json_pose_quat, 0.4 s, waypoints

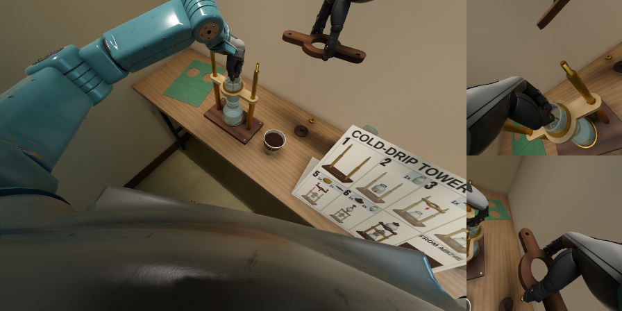R 592 -119 1122, 0 0 -100, 98 20 0, 86, tips 14 -4 125, 21 98 127, 4 96 126. L 582 102 1004, 1 0 -100, -96 29 -1, 7, tips 15 -35 124, 21 -55 125, 4 -58 125. Base. Camera 126 12 1350, 43 9 -90, 20 -98 0
{"right": {"position": [0.592, -0.119, 1.122], "rotation": [0.002, 0.634, 0.773, -0.001], "gripper": 0.086, "thumb": [0.014, -0.004, 0.125], "index": [0.021, 0.098, 0.127], "middle": [0.004, 0.096, 0.126]}, "left": {"position": [0.582, 0.102, 1.004], "rotation": [0.005, -0.596, 0.803, -0.004], "gripper": 0.007, "thumb": [0.015, -0.035, 0.124], "index": [0.021, -0.055, 0.125], "middle": [0.004, -0.058, 0.125]}, "base": [0.000, 0.000, 0.000]}

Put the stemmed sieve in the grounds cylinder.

{"right": {"position": [0.592, -0.120, 1.123], "gripper": 0.071, "thumb": [0.016, 0.015, 0.127], "index": [0.020, 0.092, 0.128], "middle": [0.005, 0.088, 0.125]}, "left": {"position": [0.582, 0.102, 1.002], "rotation": [0.005, -0.596, 0.803, -0.005], "gripper": 0.000, "thumb": [0.015, -0.044, 0.121], "index": [0.020, -0.051, 0.124], "middle": [0.004, -0.054, 0.123]}}
